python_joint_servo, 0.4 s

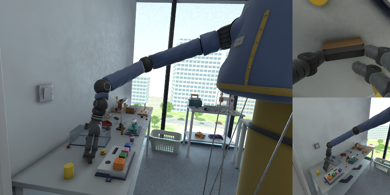R joints 69 30 -98 78 -53 -17 24, 875 -133 46, 21 14 -97, -32 94 7, 49, tips 0 -36 175, 15 43 178, -15 29 176. Torso joints 938. Base. Camera 700 582 464, -16 -98 -15, -99 15 7
arm.servo_j([1.206, 0.526, -1.708, 1.353, -0.921, -0.290, 0.412])
arm.gripper.move(0.049)
arm.move_thumb(0.000, -0.036, 0.175)
arm.move_index(0.015, 0.043, 0.178)
arm.move_middle(-0.015, 0.029, 0.176)
torso.move(0.938)
base.move(0.000, 0.000, 0.000)

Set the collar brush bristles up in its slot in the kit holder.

arm.servo_j([1.219, 0.535, -1.699, 1.376, -0.944, -0.292, 0.426])
arm.gripper.move(0.030)
arm.move_thumb(0.000, -0.024, 0.173)
arm.move_index(0.015, 0.025, 0.175)
arm.move_middle(-0.015, 0.026, 0.176)
